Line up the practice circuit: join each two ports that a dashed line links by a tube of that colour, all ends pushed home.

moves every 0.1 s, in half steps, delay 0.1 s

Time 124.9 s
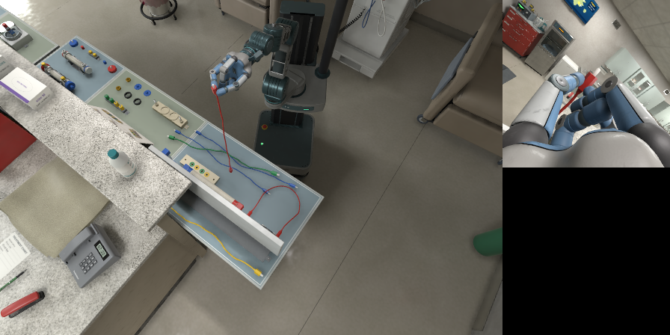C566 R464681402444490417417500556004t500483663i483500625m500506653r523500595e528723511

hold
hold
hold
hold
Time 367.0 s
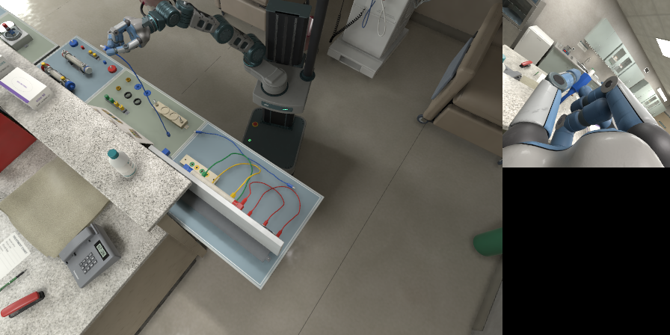C566 R367683451430493429429498571003t500475665i483500625m500497644r523500595e455734530

hold
hold
hold
hold
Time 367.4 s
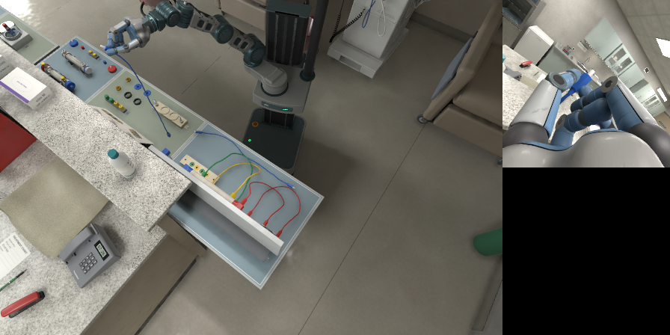C566 R367683451430493429429498571003t500475665i483500625m500497644r523500595e455734530

hold
hold
hold
hold
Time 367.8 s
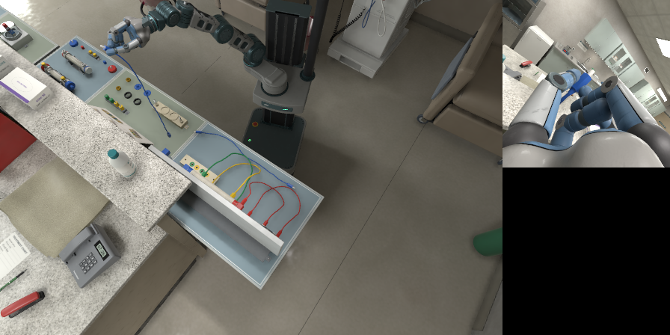C566 R367683451430493429429498571003t500475665i483500625m500497644r523500595e455734530

hold
hold
hold
R500512494501498499500
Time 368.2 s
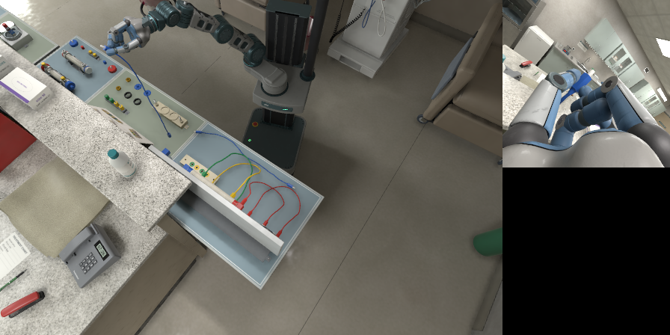C566 R367683451430493429429498571003t500475665i483500625m500497644r523500595e455734530

R499524490506496497500
R499542482507494496500
R501554475511490495500
R505572470516486493500
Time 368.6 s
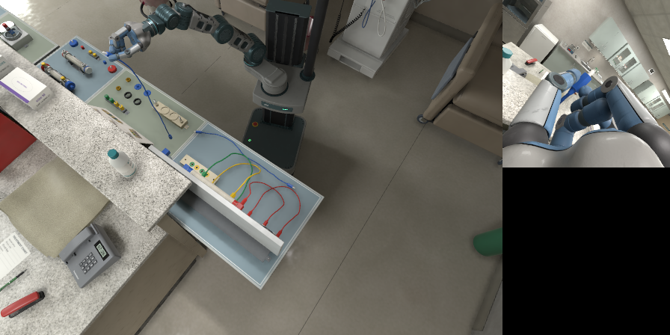C566 R366689448432497427427497568003t500475665i483500625m500497644r523500595e455735531

R509584472519486491500
R522594477523484489500e500510508
R534596481527480488500
R543598493529480487500
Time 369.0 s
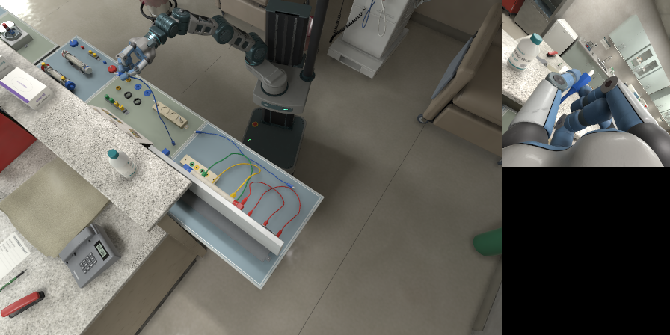C566 R370707443440512421420492559003t500475665i483500625m500497644r523500595e455737532

R549594503530480485500
R558590506529480484500
R558590506529482484500e510496513
R556592507529482484500e511500512
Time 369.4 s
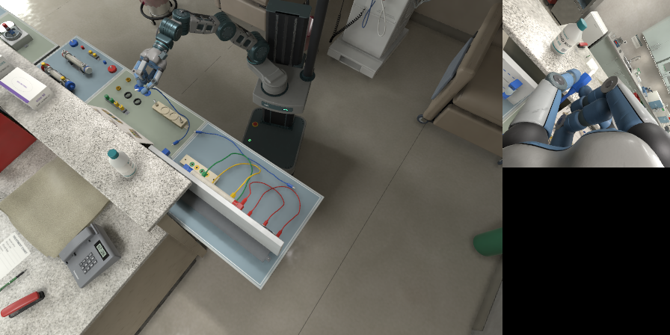C566 R381727443454534418412490546003t500475665i483500625m500497644r523500595e458736536

R558592509527482482500e508498509
R558590506525484482500e507496504
R557592502523484481500e510494502
R554594499520486481500e510490499
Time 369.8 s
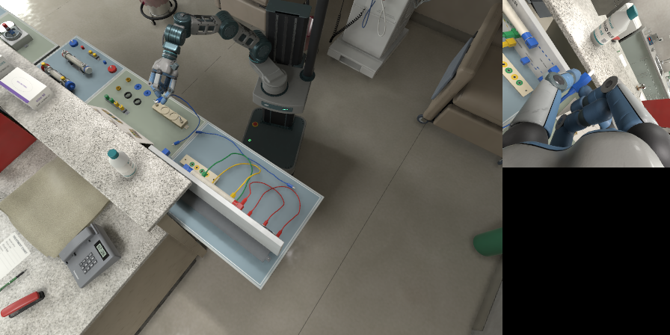C566 R393747444468553421406493533003t500475665i483500625m500497644r523500595e461736538

R553594494519488479500e509492495
R550596492519490479500e503498492
R548596487519490479500e498502486
R548598487518490478500
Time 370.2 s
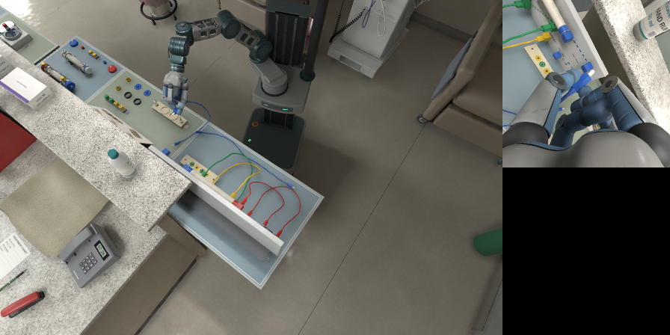C566 R404767443483567427403503525003t500475665i483500625m500497644r523500595e463735538

R547598486516492479500
R547596486516496479500
R546596484516498479500
R537600481515500481500e488526470
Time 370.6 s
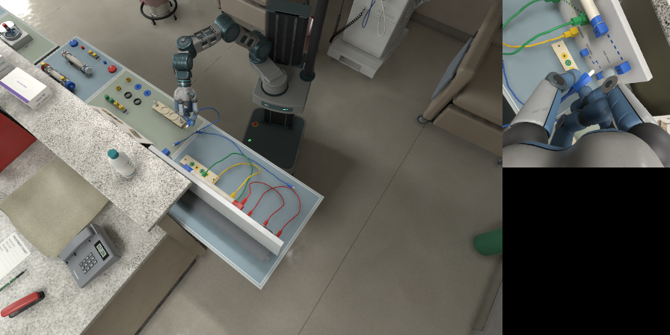C566 R414788441497576435403515522003t500475665i483500625m500497644r523500595e463736534

R528604474513504482500e487534466
R512602469510510485500e484536463
R500600462507514490500e486538459
R490600457504516493500
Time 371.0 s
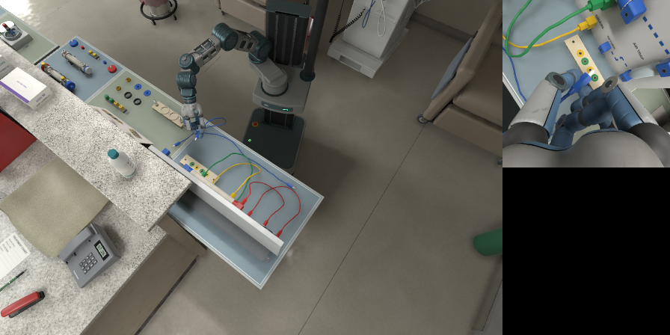C566 R419809435504581442407524527003t500475665i483500625m500497644r523500595e460742527

R487600457503518494500
R487600454503518497500
R484596451503518500500
R487588446501516501500e487552449
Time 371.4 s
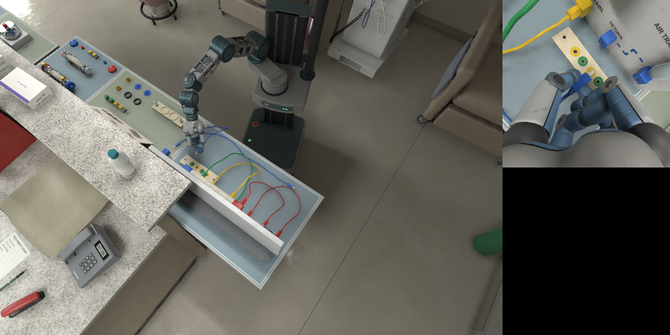C566 R417830426501583444412527539003t500475665i484500625m500497644r523500595e456751518

R490576440500512500500e487554449
R495556439500508500500
R500536442
R503530453
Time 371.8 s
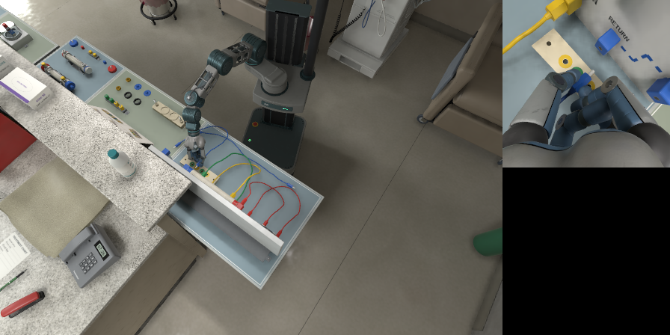C566 R416845414497584445415527545003t500475665i484500625m500497644r523500595e453761507

R501516466
R499506482499502501500
hold
hold
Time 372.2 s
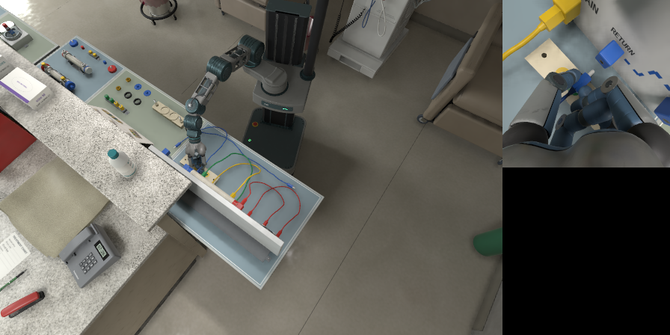C566 R416848408496583445415527546003t500475665i483500625m500497644r523500595e452765500

hold
hold
R497500491493498510500
R493498484488498517500
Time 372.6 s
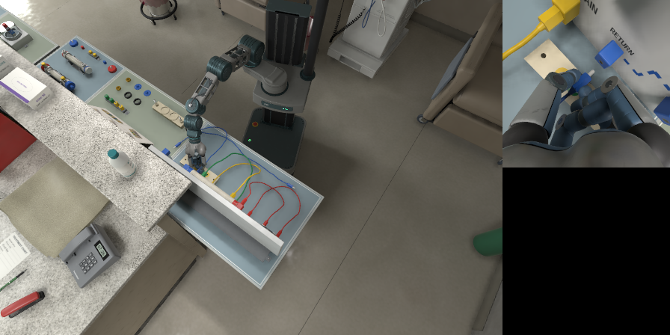C566 R416848408496583444415526546003t500475665i484500625m500497644r523500595e452765500

R493498484490498512500
R492500486
R490500490
R493500490
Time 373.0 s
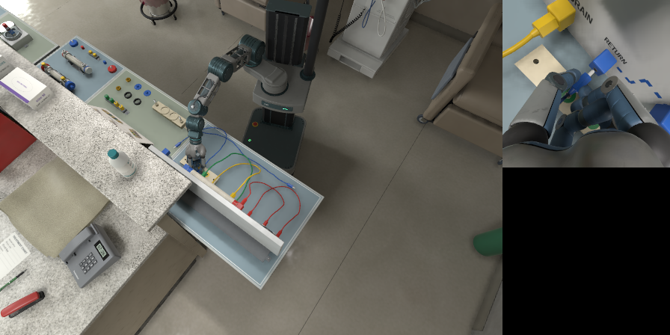C566 R414848405491579440413523543003t500475665i484500625m500497644r523500595e453766500

R497498494
hold
hold
hold
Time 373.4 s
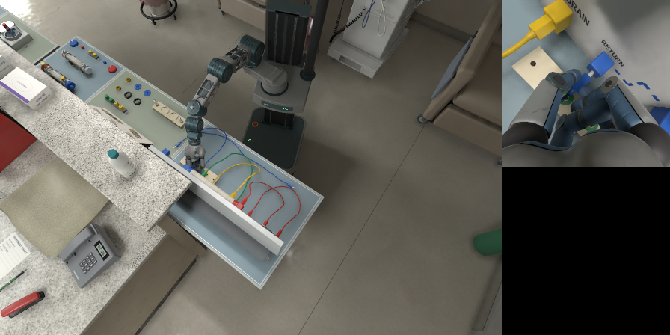C566 R413848404491579440413523543003t500476665i484500625m500498644r523500595e452767499

hold
R497500497
R495498494
R492498491
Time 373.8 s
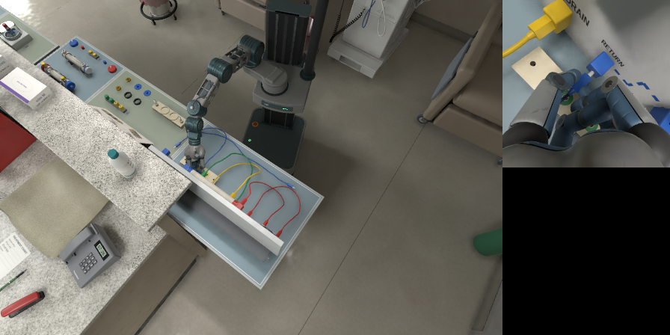C566 R413848404491579440413523543003t500476665i484500625m500498644r523500595e452767499

R492496491
R493498493499502501500
hold
hold
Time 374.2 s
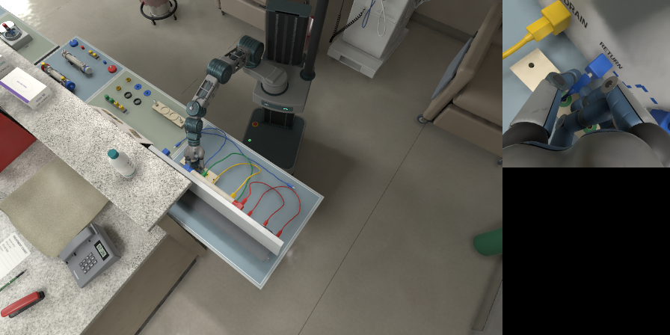C566 R413848403491579440413523543003t500476665i484500625m500498644r523500595e451767498

hold
hold
hold
Rt500499498m500508507
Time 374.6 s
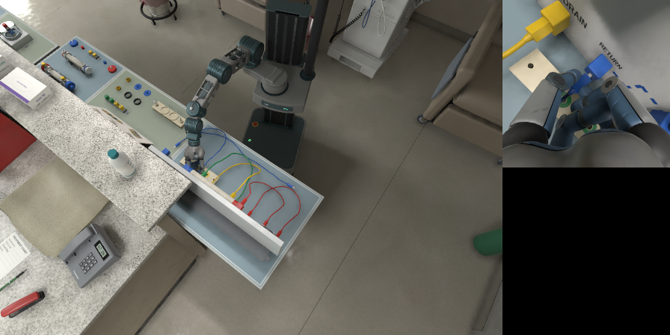C566 R412848402491579440413523543003t500476665i484500625m500498644r523500595e452767498

Rt500488498m500513506
hold
Rt500488497m500511504
Rt500488496m500515506
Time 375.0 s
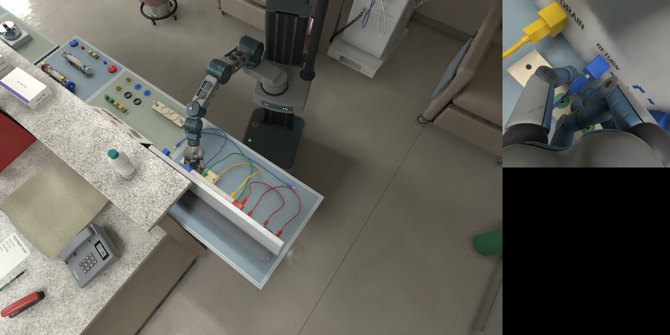C566 R412848402490579439413523544024t500466663i484500625m500509650r523500595e451767498

Rt500491496m500517507
Rt500497498
Rt500502498
hold
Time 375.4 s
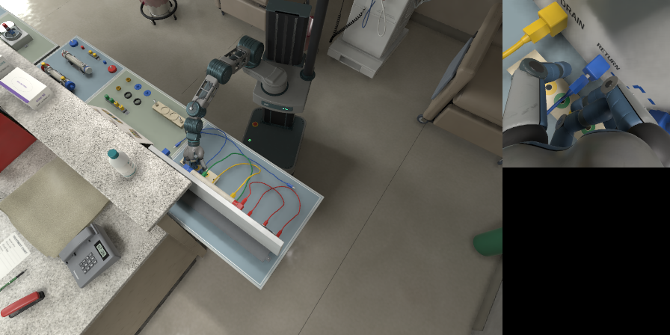C566 R412848402490579439413523544048t500457659i484500625m500525657r523500595e451767498

Rt500503499m500501501
hold
hold
R508500512
R518500522
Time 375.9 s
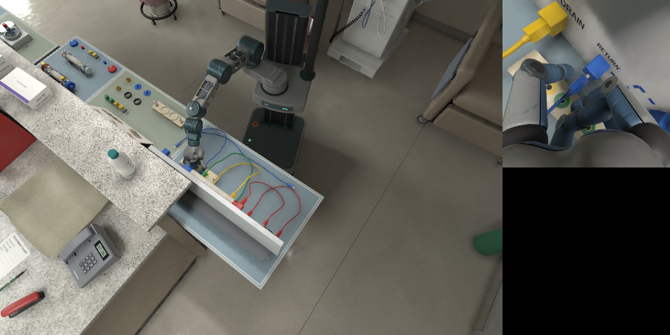C566 R412848402490579439413523544047t500461658i484500625m500527658r523500595e451767498

R523498522503508497500
R525500512507516493500
R524502502512522492500
R518502499512522492500e519494482
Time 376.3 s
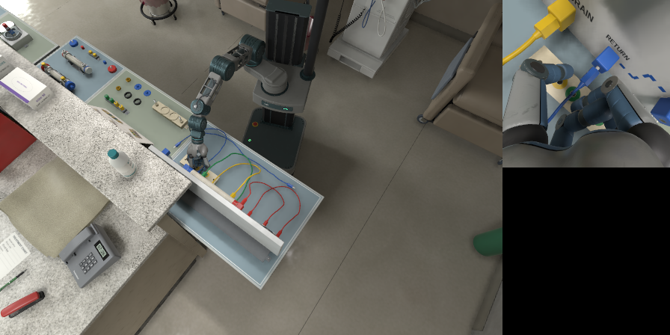C566 R417848406488581443417524551047t500461658i484500625m500527658r523500595e455764500

R510500496507514493500
hold
R500500500
hold
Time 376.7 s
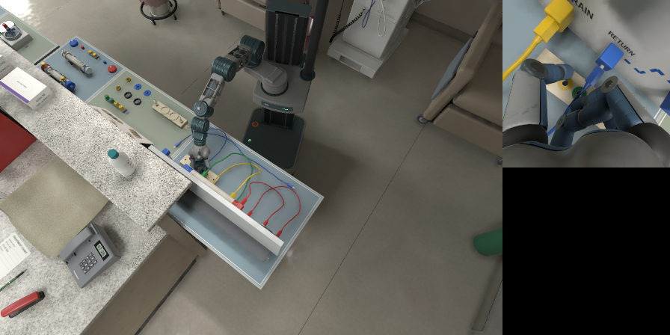C566 R418848406486584447423524559047t500461658i484500625m500527658r523500595e458763498

hold
Rt500515502m500491501
Rt500512504
Rt500514503m500491501
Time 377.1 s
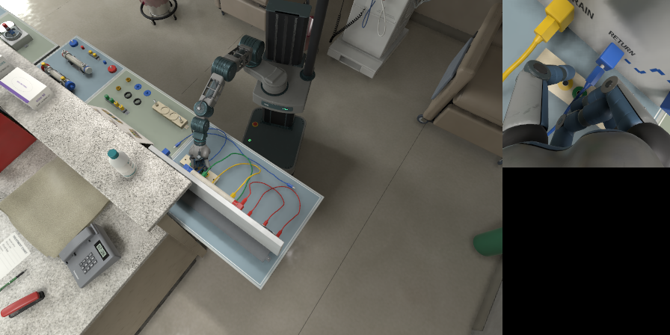C566 R418848406486584447423524559037t500468659i484500625m500523658r523500595e458763498

Rt500520497m500489499
Rt500519495m500488497
hold
Rm500495498
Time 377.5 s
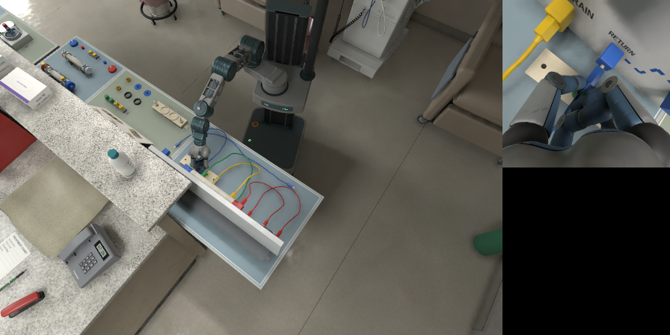C566 R418848406486584447423524558004t500489658i484500625m500511658r523500595e458763498

Rt500506498m500493497
Rt500509496m500490495
Rt500512495m500486494
Rt500513494m500483492
Rt500514492m500483491
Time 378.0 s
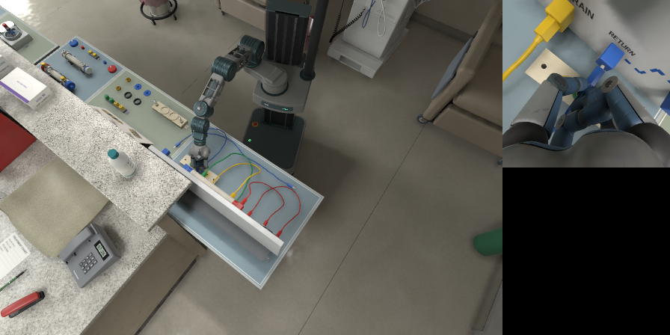C566 R418848406486584447423524558002t500490658i484500625m500511658r523500595e458763498

Rt500515490m500481489
R496500496
R492498491
R489494486
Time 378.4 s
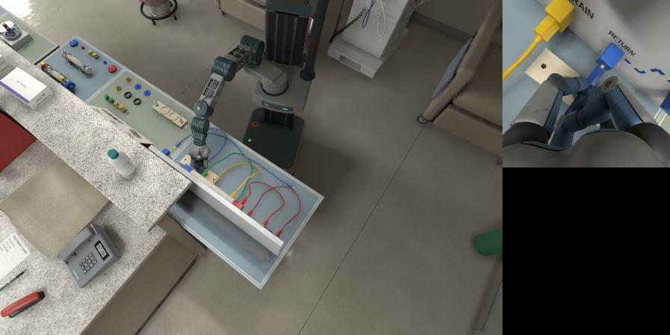C566 R418848406487584447423524558001t500490658i484500625m500510658r523500595e457763498

R488492484
R486490485t500503499m500496498
R483490485t500505498m500494496
R484490483t500507497m500491494
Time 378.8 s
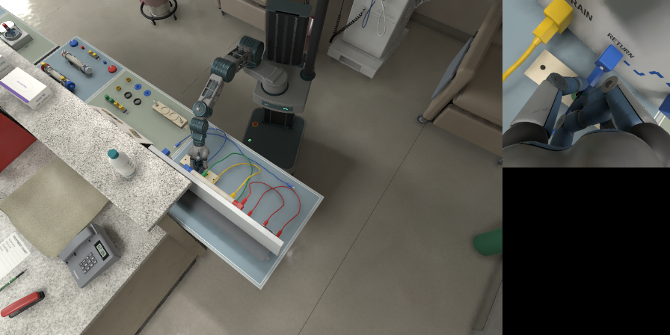C566 R418848405487585448423524558001t500490658i484500625m500510658r523500595e456763497

R482492481t500509495m500489493
R479492481t500510494m500485491
R479494484t500511494m500482490
R481492485
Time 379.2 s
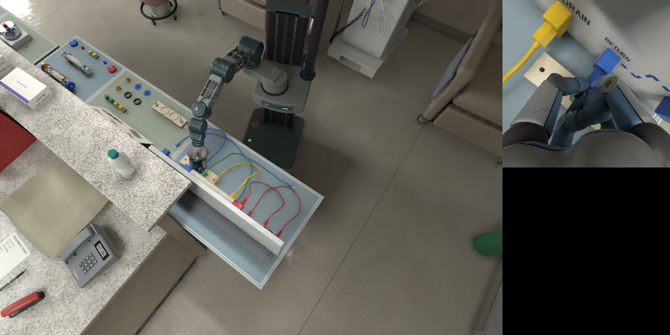C566 R417847404488585448422524558001t500491657i484500625m500511657r523500595e456764496

R481492485
R483494488
R490496493
R496496496
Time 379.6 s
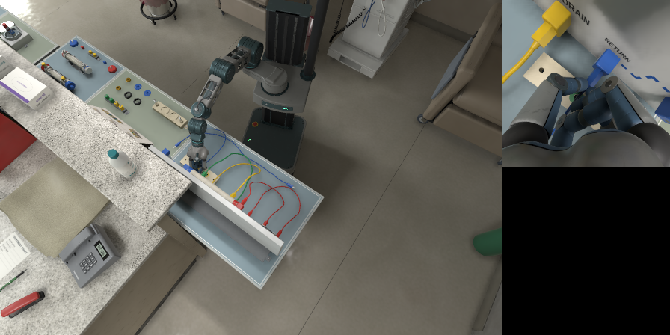C566 R417847404488585449422524558001t500491657i484500625m500511657r523500595e455764496

R500498500
R501500501
hold
hold
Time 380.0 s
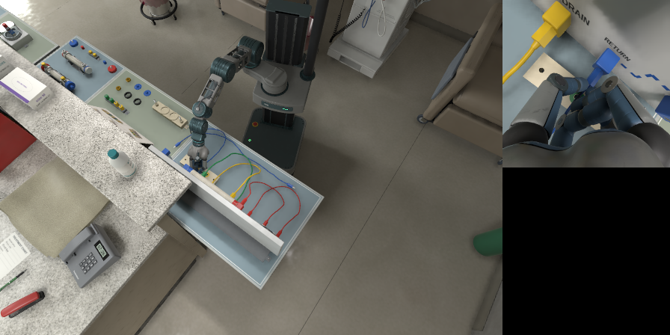C566 R417847404487584447423524558001t500491657i484500625m500511657r523500595e456763497

Rt500490500m500509500
Rt500488498
Rt500488498
Rt500488497m500509500
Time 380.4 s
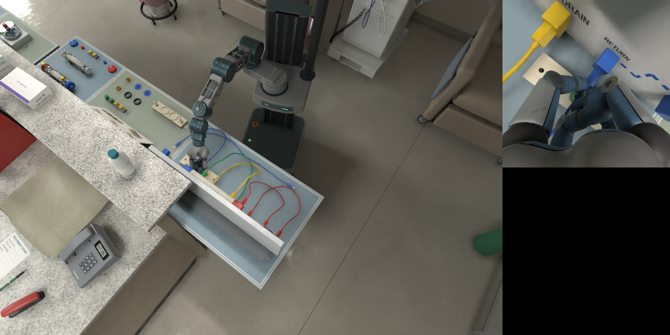C566 R417847404486584447423524558011t500485656i484500625m500515657r523500595e457763497

Rt500481501m500509500
Rt500478502m500510500
Rt500484503m500508501
hold
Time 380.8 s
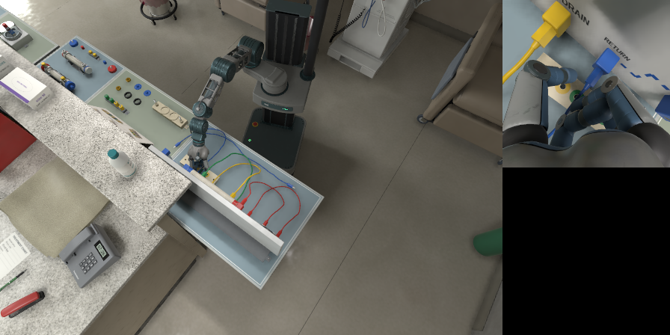C566 R417847404486584447423524558042t500464656i484500625m500526657r523500595e457763497

Rm500502500
Rm500501500
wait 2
R505484511
R512468527
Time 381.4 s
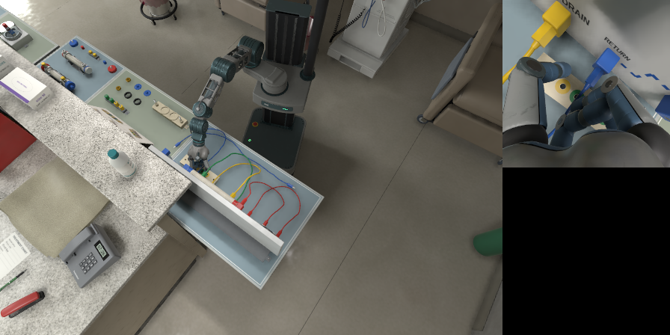C566 R417847404486584447423524558054t500457657i484500625m500530658r523500595e457763497

R521454543e528462545
R525452556e534460553
R515462574499496499500
R493476586499492496500
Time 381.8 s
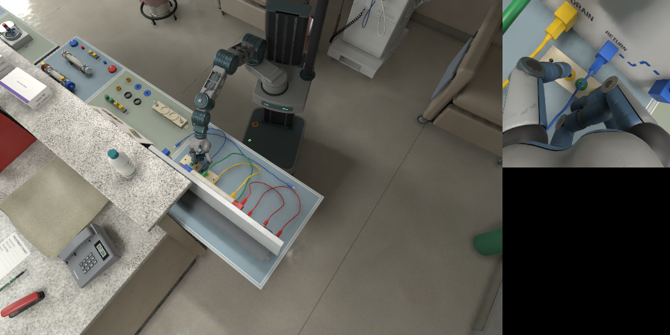C566 R421839412486584447423524559054t500457657i484500625m500530658r523500595e462756505

R461496587499488493500
R434508579497486491500
R421518577497484491500
R417518575497484491500e427536539
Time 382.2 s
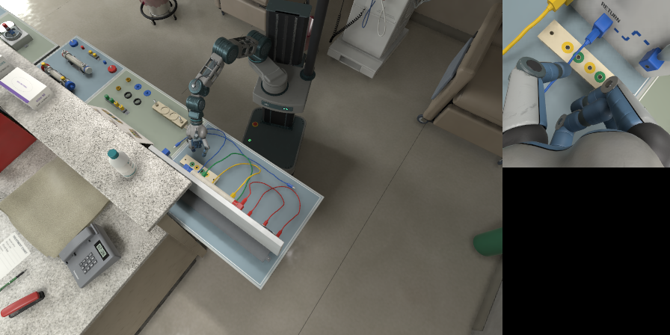C566 R415837429493583445419528552054t500457657i484500625m500530658r523500595e458752517

R419518574497484491500e423546537
R419518574497484491500e421544536
R419516574497484491500e418544533
R419518574496484490500
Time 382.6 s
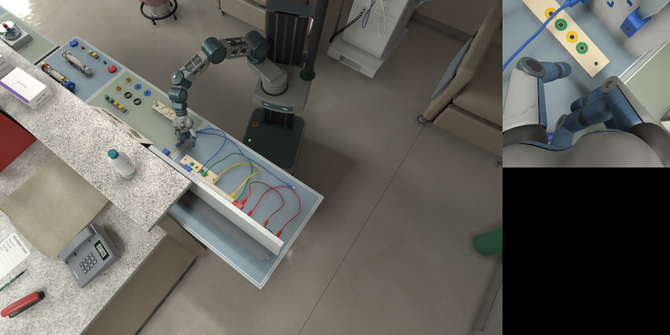C566 R398840445504582443416533542054t500457657i484500625m500530658r523500595e443760525

R420520573496484490500
R420524570496486493500e415556517
R430528560497488494500e428558508
R448532549499492496500e441550498
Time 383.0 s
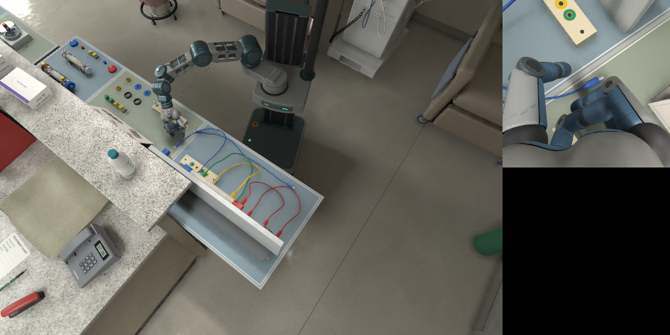C566 R382844459516580442414540531054t500457657i484500625m500530658r523500595e425770529

R469532529500496497500e465542495
R485530514e482530495
R494518505500500500500e496514498
R497506503
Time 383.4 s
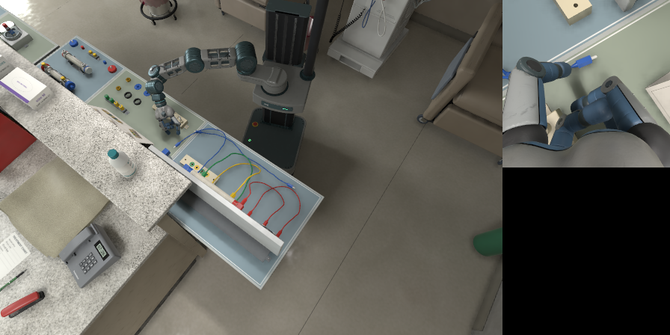C566 R375851466520579443413542527054t500457657i484500625m500530658r523500595e416779529

hold
hold
hold
Rt500502500m500491501
Rm500483494
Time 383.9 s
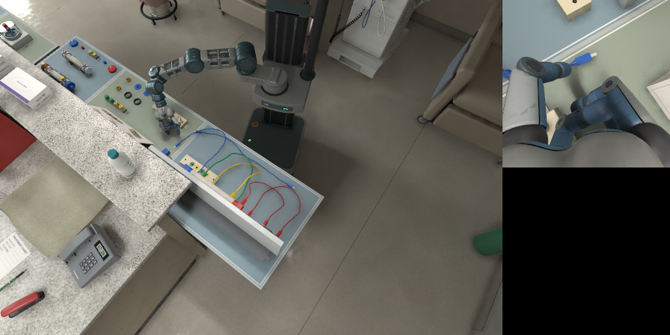C566 R374851466520579442413542527054t500457657i484500625m500530658r523500595e416780529

Rm500482493
Rm500481491
Rm500484493
Rm500486494
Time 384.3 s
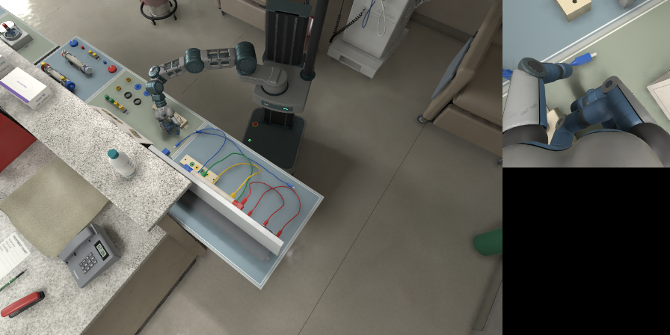C566 R374851466520579442413542527032t500459657i484500625m500510651r523500595e416780529

Rm500487493
Rm500488493
hold
hold
